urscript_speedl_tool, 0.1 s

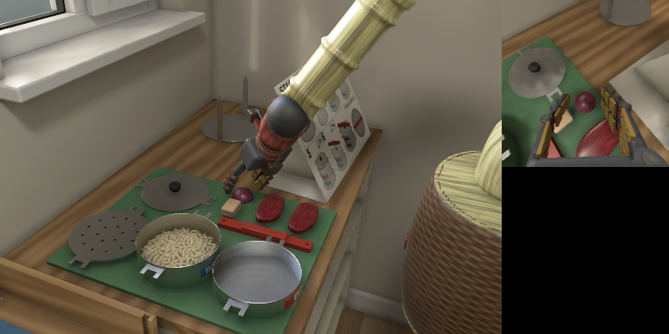R -2 574 900, -29 83 48, 86 1 51, 68. Base. Camera 626, 1 51 86, 100 -2 0

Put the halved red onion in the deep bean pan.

speedl(in_tool([-0.025, -0.002, 0.037, 0.00, 0.00, 0.00]), a=5)
rq_move(171)
set_base([0.000, 0.000, 0.00])
